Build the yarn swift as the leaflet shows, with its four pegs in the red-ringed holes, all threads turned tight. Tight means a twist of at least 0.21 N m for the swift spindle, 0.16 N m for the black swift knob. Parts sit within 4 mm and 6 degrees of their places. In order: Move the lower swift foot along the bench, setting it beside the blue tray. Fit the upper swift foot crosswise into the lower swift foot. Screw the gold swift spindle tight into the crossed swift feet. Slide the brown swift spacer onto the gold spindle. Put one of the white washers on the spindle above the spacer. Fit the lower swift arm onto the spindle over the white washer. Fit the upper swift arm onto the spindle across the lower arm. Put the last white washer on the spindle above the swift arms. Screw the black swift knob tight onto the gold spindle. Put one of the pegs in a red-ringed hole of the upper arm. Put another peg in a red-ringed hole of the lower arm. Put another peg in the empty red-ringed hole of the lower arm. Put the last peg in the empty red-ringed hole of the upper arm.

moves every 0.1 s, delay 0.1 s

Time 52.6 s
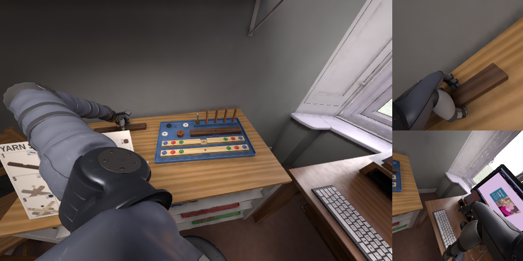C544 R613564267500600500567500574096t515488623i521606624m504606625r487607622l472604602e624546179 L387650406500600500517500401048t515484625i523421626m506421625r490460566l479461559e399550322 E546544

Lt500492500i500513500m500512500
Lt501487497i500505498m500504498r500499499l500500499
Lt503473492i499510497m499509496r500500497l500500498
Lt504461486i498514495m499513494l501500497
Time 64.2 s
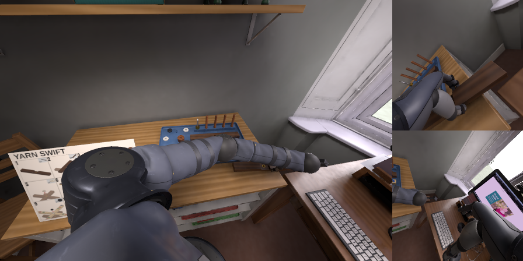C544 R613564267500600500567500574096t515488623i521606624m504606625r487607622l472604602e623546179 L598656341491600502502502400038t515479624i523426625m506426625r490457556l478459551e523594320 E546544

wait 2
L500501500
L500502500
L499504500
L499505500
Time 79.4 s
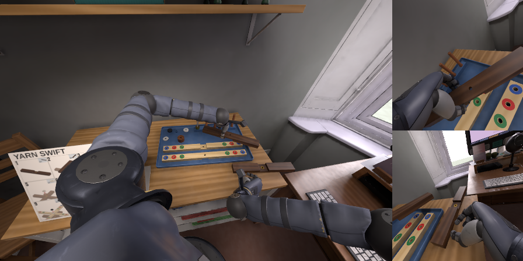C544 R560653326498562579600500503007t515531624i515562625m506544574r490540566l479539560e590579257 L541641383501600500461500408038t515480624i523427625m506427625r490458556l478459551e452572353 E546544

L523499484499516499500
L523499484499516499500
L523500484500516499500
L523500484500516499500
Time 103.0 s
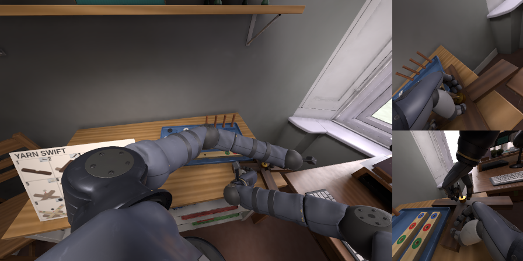C544 R560657338499560580600499502000t518535623i517556624m506544573r490541565l479539558e584584260 L590655342501600500505500400034t515478624i524429625m506429625r490459566l478461559e510594334 E546544

L500502500499453501500e539495464
L500502500500471501500t500496500i500504500m500504500
L501501501500493501500t500496500i500499500m500504500e508493495
L500501502500519500500t500496500m500499500
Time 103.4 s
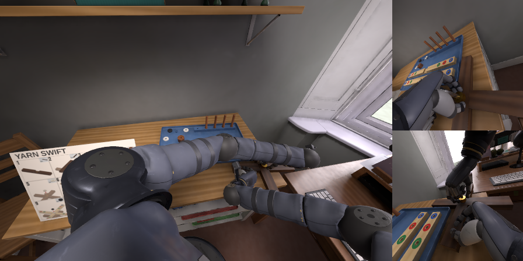C544 R560657338499560580600499502000t519535623i517556624m506544573r490541565l479539558e584584261 L589655342500600500555500416024t515473624i524435625m507433625r490459566l478461559e524594321 E546544

L500501502499539500500t500493498i499506499m499504499e470499533
L500502502499548500500t501484495i499510498m499508497r500500497l501500497
L500502502500550500500t501478492i498513496m499512495
L500502502500551500500t501476491r500500497
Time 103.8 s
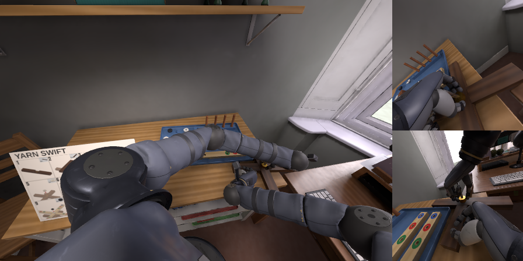C544 R560657338499560580600499502000t519535623i517556624m506544573r490541565l479539558e584584260 L590655341500600500503500400021t516471624i524437625m506435625r490459564l479461558e515592331 E546544

L500501502500551500500t501475490i498512495m500511495r500500497l501500498
L500501502499550500500i498512496m500511496l500500498
L500501503499550500500t501476491r500500497l500500498e468486521
L501501503500549500500r500500497l500500498
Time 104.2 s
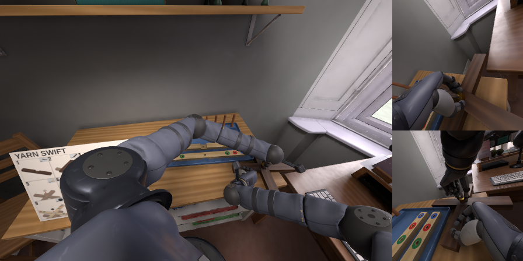C544 R560657338499560580600499502000t518535623i517556624m506544573r490541565l479539558e584584260 L590655341499600500434499425019t516470624i523437625m506435624r490459561l479461555e499590343 E546544

L501501503500547500500t500477492i499512497m500510496l500499498
L501501503499542500500t500478492i499511496r500499497l500499498e488482510
L501501503499535499500t499479493i499510497m500509497
L501501503499531499500t499480493r499499498l500499499
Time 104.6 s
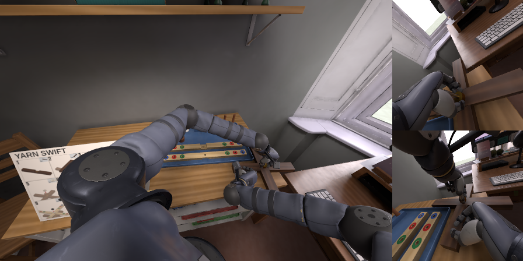C544 R560657338499560580600498502000t519535623i517556624m506544573r490541565l479539558e584583260 L589655341499600500402499480019t516471624i524437625m506435624r491459557l479460552e491583349 E546544

L501501504499529500500i498509497m500508497r499499499l500499499
L502501504500529500500t500481494
L502501504500529499500i498509497r500498499l500499499
L503501503500530499500t499481494
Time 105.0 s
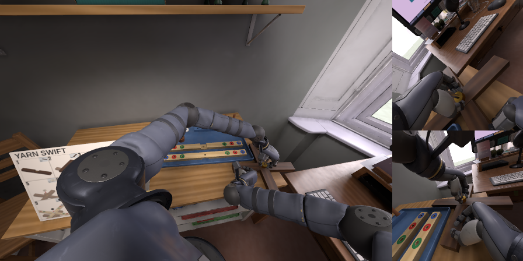C544 R560657338499560580600498502000t518535623i517556624m506544573r490541565l479539558e584583261 L589655341499600500403499523020t516471624i524437625m506435624r490458556l478459551e492581349 E546544

L503500503500535500500e517523485
L503501503499540500500
L503501503498532499500t499479493
L503500502499516499500
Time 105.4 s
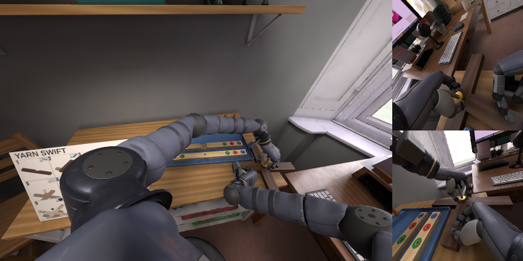C544 R561657338499560580600498502000t518535623i517556624m506544573r490541565l479539558e585583260 L589655341499600500427500568020t516471624i524437625m506435624r490457556l478458551e499589343 E546544

hold
Lt498478492
Lt498479493
L503500502500499500500t499490497i499504499m500504499
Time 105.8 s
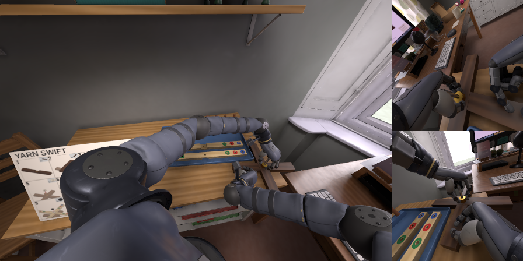C544 R560657338499560580600498502000t518535623i517556624m506544573r490541565l479539558e584583260 L589655341500600500432500574020t516471624i524437625m506435624r490457556l478458551e502589341 E546544

L503500502500497500500t501500500i500499500m500499500
L503501502500496500500t500502500i500498500m500498500
L503501502500495500500t500502500i500497500m500497500
L502501502500486500500t499503500i500496500m500496500
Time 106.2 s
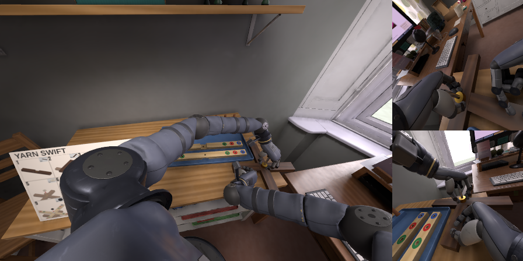C544 R560657338499560580600498502000t518535623i517556624m506544573r490541565l479539558e584583260 L590655341500600500430500571025t517474624i524435625m506434625r490457556l478458551e501589342 E546544

L501501502500472500500t499504500i500495500r500502502l500501502
L500501502500463500500t499503500i500496500m500497500r500501504l500501503e473491515
L500502501500464500500i500497500r500502507l501502506
L501501501499466499500t499500500l501501503e486492508
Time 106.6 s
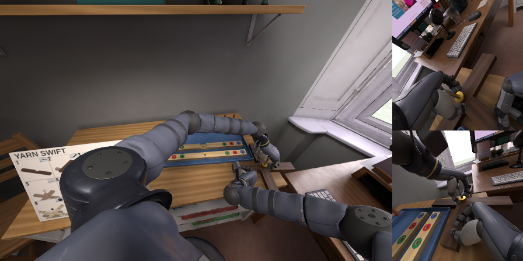C544 R560657338499560580600498502000t518535623i517556624m506544573r490541565l479539558e584583260 L590655342499600501407499536033t516478624i524430625m506430625r490458558l478459553e493588346 E546544

L501502501499467500500r500500504
L501501501499467500500r500500502l500500502
L501501502500467500500r500500502
L501502502500465500500
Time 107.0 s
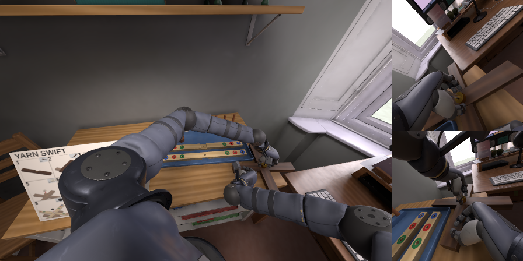C544 R560657338499560580600499502000t518535623i517556624m506544573r490541565l479539558e584583260 L590655341500600500401500489034t515478624i524429625m506429625r490459564l478460557e489585349 E546544

L501501502500459500500r500500502l500500502
L501501502500454500500r500501501
L502501502500451500500r500501501
L502502502500450500500l501501501e532513480
